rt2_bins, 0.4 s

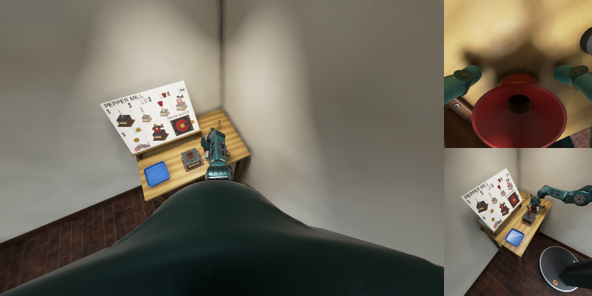R 570 33 21, 0 0 -100, -72 -69 0, 93, tips 0 -55 153, 47 27 153, -47 27 152. Base. Camera 96 -6 875, 50 -4 -87, -8 -100 0

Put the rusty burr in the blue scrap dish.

0 127 128 151 128 128 128 92 128 128 128 128 128 128 128 128 128 128 128 128
